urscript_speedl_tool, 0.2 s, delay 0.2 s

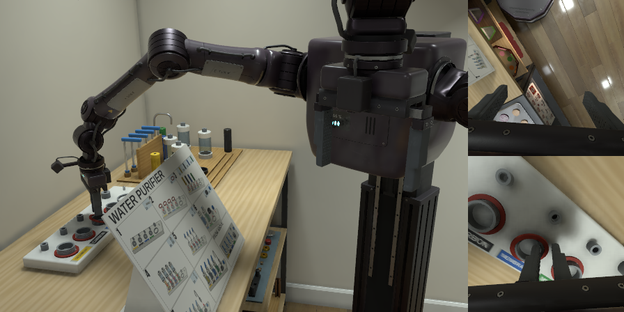R -396 523 1115, -2 100 3, -50 -3 86, 16. L 156 185 501, 0 100 0, 68 0 -73, 110. Base. Camera 1363, -1 32 95, 100 2 0

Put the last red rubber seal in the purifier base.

speedl(in_tool([0.003, -0.010, -0.021, 0.00, 0.02, -0.63]), a=5) # right
rq_move(202) # right
speedl(in_tool([0.001, 0.002, 0.000, 0.00, 0.00, 0.00]), a=5) # left
rq_move(0) # left
set_base([0.000, 0.000, 0.00])
